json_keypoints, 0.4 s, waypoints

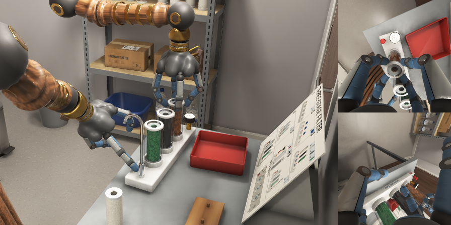R 419 186 925, 36 59 -72, 71 32 63, 56, tips 0 -38 179, 146 0 157, 0 38 179, -146 0 157. L 588 282 1017, 0 0 -100, 97 24 0, 48, tips 0 34 177, 35 1 177, 1 -33 177, -33 -1 177. Camera 708 -838 1564, -11 88 -46, 99 15 4
{"right": {"points": [375.8, 114.8, 1011.0, 392.3, 173.9, 901.0, 446.6, 198.4, 948.8], "thumb": [0.0, -38.0, 178.7], "index": [146.0, 0.1, 157.4], "middle": [0.1, 37.9, 178.8], "ring": [-146.2, -0.3, 156.8]}, "left": {"points": [588.1, 281.7, 1136.9, 620.9, 289.8, 1016.9, 555.0, 273.5, 1017.0], "thumb": [0.0, 34.2, 176.9], "index": [34.9, 0.7, 177.5], "middle": [1.1, -33.3, 177.0], "ring": [-32.6, -1.0, 176.9]}}

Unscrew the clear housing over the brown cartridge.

{"right": {"points": [377.3, 111.9, 1007.0, 391.0, 174.4, 898.5, 447.1, 197.0, 945.8], "thumb": [0.0, -38.1, 178.7], "index": [146.7, 0.1, 157.6], "middle": [0.1, 38.7, 178.8], "ring": [-143.8, -6.5, 159.0]}, "left": {"points": [587.4, 281.0, 1137.4, 607.4, 299.3, 1017.5, 568.5, 263.1, 1017.3], "thumb": [0.0, 1.3, 156.5], "index": [-13.5, -0.9, 144.6], "middle": [0.0, 12.8, 145.0], "ring": [12.2, 0.9, 145.7]}}
